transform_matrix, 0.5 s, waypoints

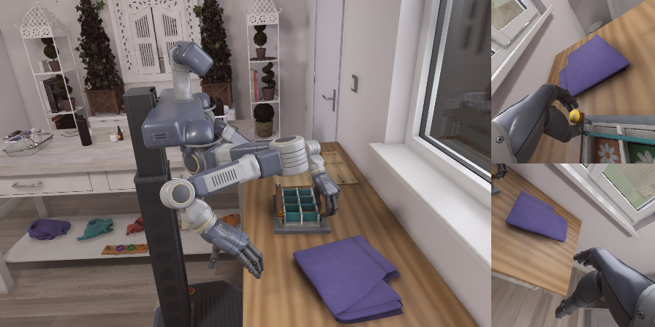R 140 -526 202, 0 0 -100, 96 -27 0, 96, tips 15 -12 123, 21 106 124, 4 106 125, -13 107 122, -28 104 102. L 500 -162 93, 2 -4 -100, -32 95 -4, 31, tips 15 -23 124, 24 -69 125, 6 -69 125, -10 -42 59, -21 -39 53. Base. Camera 113 -1178 755, 10 91 -40, 99 -13 -5
right matrix: 0.267 0.964 0.001 0.140 0.964 -0.267 0.003 -0.526 0.003 0.000 -1.000 0.202; gripper: 0.096; thumb: 0.015 -0.012 0.123; index: 0.021 0.106 0.124; middle: 0.004 0.106 0.125; ring: -0.013 0.107 0.122; little: -0.028 0.104 0.102
left matrix: -0.948 -0.319 0.020 0.500 -0.319 0.947 -0.035 -0.162 -0.008 -0.040 -0.999 0.093; gripper: 0.031; thumb: 0.015 -0.023 0.124; index: 0.024 -0.069 0.125; middle: 0.006 -0.069 0.125; ring: -0.010 -0.042 0.059; little: -0.021 -0.039 0.053
base: 0.000 0.000 0.000

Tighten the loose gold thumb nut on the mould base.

right matrix: 0.266 0.964 0.001 0.140 0.964 -0.266 0.002 -0.527 0.003 0.000 -1.000 0.202
left matrix: -0.201 -0.979 0.044 0.500 -0.980 0.201 -0.004 -0.163 -0.005 -0.044 -0.999 0.094; gripper: 0.032; index: 0.024 -0.070 0.125; middle: 0.006 -0.070 0.125; ring: -0.010 -0.041 0.065; little: -0.021 -0.039 0.058
